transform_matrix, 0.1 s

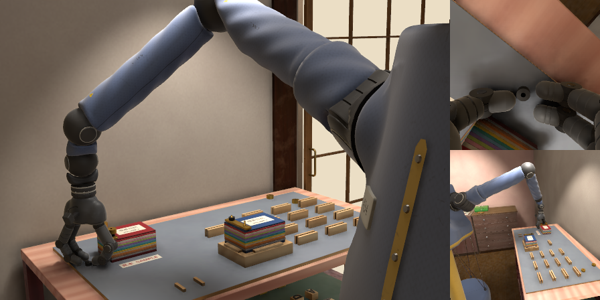R 635 -729 12, 0 0 -100, 91 -42 0, 21, tips 0 -22 159, 15 21 160, -15 21 160. Base. Camera 381 585 552, -7 -98 -20, -100 8 -2
matrix: 0.425 0.905 0.003 0.635 0.905 -0.425 0.003 -0.729 0.004 0.002 -1.000 0.012; gripper: 0.021; thumb: 0.000 -0.022 0.159; index: 0.015 0.021 0.160; middle: -0.015 0.021 0.160
base: 0.000 0.000 0.000

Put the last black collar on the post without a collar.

matrix: 0.425 0.905 0.002 0.635 0.905 -0.425 0.004 -0.729 0.004 0.000 -1.000 0.013; index: 0.015 0.020 0.161; middle: -0.015 0.020 0.160
